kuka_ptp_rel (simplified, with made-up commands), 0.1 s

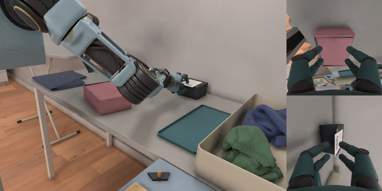R joints 40 30 -54 70 -18 -30 75, 719 -225 84, 94 0 -35, 35 1 94, 23, tips 19 -20 131, 19 19 131, -19 20 131, -19 -19 131. L joints 97 42 -108 107 103 -63 -137, 439 87 148, -6 -29 -96, 96 -27 2, 58, tips 18 37 131, 19 -37 131, -19 -37 131, -19 37 131. Torso joints 706. Base. Camera -135 -698 404, 71 60 -38, 66 -75 5

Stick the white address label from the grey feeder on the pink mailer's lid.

R: PTP_REL {A1 1.05, A2 -1.60, A3 0.22, A4 -3.36, A5 -0.58, A6 1.60, A7 0.11}
R: GRIP(14.8)
R: SET_ring({ring_x 0.0, ring_y 0.9, ring_z -0.5})
L: PTP_REL {A1 0.00, A2 -0.04, A3 0.01, A4 0.00, A5 -0.02, A6 0.00, A7 0.05}
L: GRIP(58.4)
